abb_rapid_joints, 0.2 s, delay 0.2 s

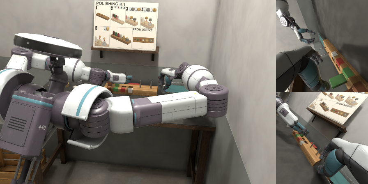R joints -47 122 79 89 127 -32 -40, 882 -249 909, 24 29 -93, 60 71 38, 25, tips 21 35 153, 30 80 155, 5 81 154. L joints 130 41 -104 117 6 -51 14, 850 35 919, 92 25 -31, -27 96 0, 82, tips 21 -7 153, 30 -109 155, 6 -109 155. Torso joints 276. Base. Camera -619 -655 1582, 84 33 -43, 37 -93 3
T_ROB_R: MoveAbsJ [-47.1,121.5,79.1,89.3,127.4,-31.6,-39.9], vmax, fine, tool0;
T_ROB_R: g_MoveTo 24.9;
T_ROB_R: Set_thumb [21.3,35.4,153.2];
T_ROB_R: Set_index [29.7,80.4,154.7];
T_ROB_R: Set_middle [5.4,81.0,154.1];
T_ROB_L: MoveAbsJ [129.8,41.5,-103.8,117.2,6.4,-51.5,14.1], vmax, fine, tool0;
T_ROB_L: g_MoveTo 82.0;
T_ROB_L: Set_thumb [20.9,-6.8,153.0];
T_ROB_L: Set_index [29.7,-109.3,154.6];
T_ROB_L: Set_middle [5.8,-109.2,154.5];
Set_torso [276.1];
Set_base [0.0,0.0,0.0];

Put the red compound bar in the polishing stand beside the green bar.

T_ROB_R: MoveAbsJ [-46.7,121.5,79.1,89.5,127.3,-31.8,-39.7], vmax, fine, tool0;
T_ROB_R: Set_thumb [21.3,35.5,153.2];
T_ROB_R: Set_middle [6.1,81.7,154.0];
T_ROB_L: MoveAbsJ [133.3,38.3,-104.2,114.4,13.5,-50.2,13.6], vmax, fine, tool0;
T_ROB_L: g_MoveTo 110.6;
T_ROB_L: Set_thumb [20.9,7.7,153.0];
T_ROB_L: Set_index [29.7,-122.9,154.7];
T_ROB_L: Set_middle [5.8,-123.7,154.5];
Set_torso [273.4];
Set_base [0.1,0.0,0.0];
